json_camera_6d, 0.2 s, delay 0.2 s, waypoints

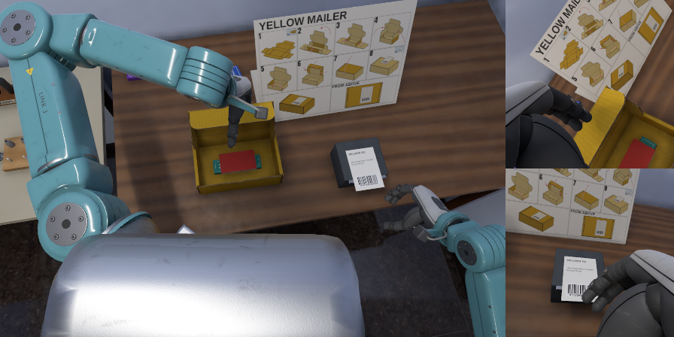R 303 95 779, -45 31 83, 27 -84 46, 48, tips 15 15 125, 21 79 125, 4 78 125. L -29 -96 722, 0 58 81, -23 79 -57, 92, tips 15 7 125, 21 -100 125, 4 -100 125. Base. Camera 1736, 1 -34 -94
{"right": {"position": [0.303, 0.095, 0.779], "rotation": [-0.850, -0.434, -0.297, 0.269, -0.844, 0.464], "gripper": 0.048, "thumb": [0.015, 0.015, 0.125], "index": [0.021, 0.079, 0.125], "middle": [0.004, 0.078, 0.125]}, "left": {"position": [-0.029, -0.096, 0.722], "rotation": [0.972, 0.190, -0.137, -0.235, 0.789, -0.568], "gripper": 0.092, "thumb": [0.015, 0.007, 0.125], "index": [0.021, -0.100, 0.125], "middle": [0.004, -0.100, 0.125]}, "base": [0.000, 0.000, 0.000]}

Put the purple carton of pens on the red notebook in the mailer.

{"right": {"position": [0.303, 0.095, 0.778], "rotation": [-0.846, -0.443, -0.297, 0.279, -0.842, 0.461], "gripper": 0.049, "thumb": [0.015, 0.015, 0.125], "index": [0.021, 0.079, 0.125], "middle": [0.004, 0.078, 0.125]}, "left": {"position": [-0.109, -0.193, 0.777], "rotation": [0.973, 0.166, -0.161, -0.228, 0.800, -0.555], "gripper": 0.092, "thumb": [0.015, 0.007, 0.125], "index": [0.021, -0.101, 0.125], "middle": [0.004, -0.100, 0.125]}, "base": [0.000, 0.000, 0.000]}
